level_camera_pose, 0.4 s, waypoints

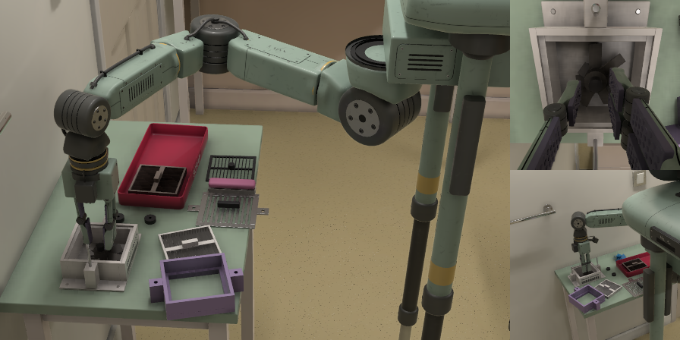R -282 895 1172, 0 100 0, 100 0 -8, 27. Base. Camera 1690, 0 54 84, 100 0 0
R430724543500600500600500492027 B500500500

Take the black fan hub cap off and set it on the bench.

R429727543500600500600500493000
